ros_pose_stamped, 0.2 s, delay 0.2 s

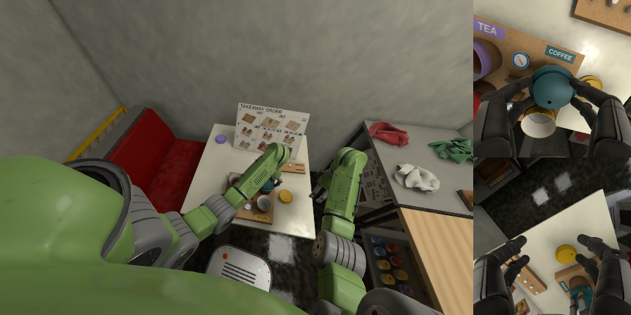R 514 -245 155, 0 0 -100, -95 32 0, 79, tips 19 -48 146, 18 48 147, -18 48 147, -18 -48 147. L 493 -5 113, 0 0 -100, 43 -90 0, 57, tips 19 34 146, 18 -39 147, -18 -38 146, -18 40 147. Base. Camera 98 23 855, 55 19 -82, 33 -95 0
right_pose: {position: {x: 0.5144, y: -0.2452, z: 0.1552}, orientation: {x: -0.581, y: 0.814, z: 0.000, w: 0.000}}
right_gripper: {position: 0.0795}
right_thumb: {thumb_x: 0.0185, thumb_y: -0.0476, thumb_z: 0.1465}
right_index: {index_x: 0.0184, index_y: 0.0479, index_z: 0.1466}
right_middle: {middle_x: -0.0184, middle_y: 0.0478, middle_z: 0.1466}
right_ring: {ring_x: -0.0184, ring_y: -0.0478, ring_z: 0.1468}
left_pose: {position: {x: 0.4933, y: -0.0049, z: 0.1131}, orientation: {x: 0.975, y: 0.223, z: 0.001, w: 0.001}}
left_gripper: {position: 0.0567}
left_thumb: {thumb_x: 0.0192, thumb_y: 0.0339, thumb_z: 0.1461}
left_index: {index_x: 0.0184, index_y: -0.0388, index_z: 0.1465}
left_middle: {middle_x: -0.0184, middle_y: -0.0379, middle_z: 0.1465}
left_ring: {ring_x: -0.0184, ring_y: 0.0401, ring_z: 0.1467}
base: {forward: 0.0000, left: 0.0000, turn_left: 0.000}

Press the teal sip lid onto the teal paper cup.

right_pose: {position: {x: 0.5165, y: -0.2454, z: 0.1540}, orientation: {x: -0.581, y: 0.814, z: 0.001, w: -0.001}}
right_gripper: {position: 0.0799}
right_thumb: {thumb_x: 0.0185, thumb_y: -0.0472, thumb_z: 0.1465}
right_index: {index_x: 0.0184, index_y: 0.0482, index_z: 0.1466}
right_middle: {middle_x: -0.0184, middle_y: 0.0484, middle_z: 0.1466}
right_ring: {ring_x: -0.0184, ring_y: -0.0482, ring_z: 0.1468}
left_pose: {position: {x: 0.4948, y: -0.0046, z: 0.1113}, orientation: {x: 0.975, y: 0.222, z: 0.000, w: 0.000}}
left_gripper: {position: 0.0416}
left_thumb: {thumb_x: 0.0182, thumb_y: 0.0327, thumb_z: 0.1461}
left_index: {index_x: 0.0184, index_y: -0.0289, index_z: 0.1455}
left_middle: {middle_x: -0.0184, middle_y: -0.0291, middle_z: 0.1454}
left_ring: {ring_x: -0.0184, ring_y: 0.0290, ring_z: 0.1457}
base: {forward: 0.0002, left: -0.0002, turn_left: 0.000}
